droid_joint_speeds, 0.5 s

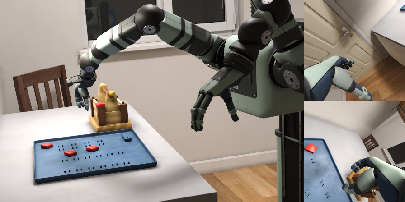R joints 123 -8 -51 93 -10 -28 67, 480 -513 142, -9 -3 -100, 8 -100 2, 44, tips 12 11 104, 20 67 105, 5 67 105, -8 34 55. L joints 156 -13 -59 121 -56 -13 -14, 437 353 266, 0 0 -100, -100 0 0, 81, tips 13 10 103, 18 -89 104, 3 -89 105, -11 -90 102. Torso joints 682. Base. Camera 974 1257 554, -39 -90 -22, -91 41 -7

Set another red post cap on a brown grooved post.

[-0.14, -0.21, 0.30, -0.17, 0.03, 0.14, 0.12, 0.46, 0.000, 0.000, 0.000, 0.000, 0.000, 0.000, 0.000, 0.000, 0.000, 0.000, 0.000, 0.000, 0.00, 0.00, 0.00, 0.00, 0.00, 0.00, 0.00, 0.00, 0.000, 0.000, 0.000, 0.000, 0.000, 0.000, 0.000, 0.000, 0.000, 0.000, 0.000, 0.000, 0.000, 0.000, 0.000, 0.000]
